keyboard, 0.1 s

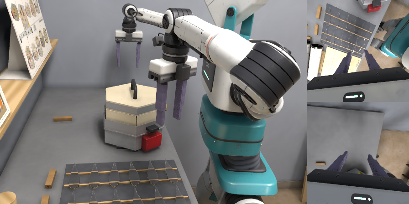R -99 415 1399, 0 100 0, 100 0 9, 80. L 67 356 716, 0 100 0, 77 0 64, 53. Base. Camera 1493, 3 40 92, 100 -7 0

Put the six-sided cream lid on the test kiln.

esc
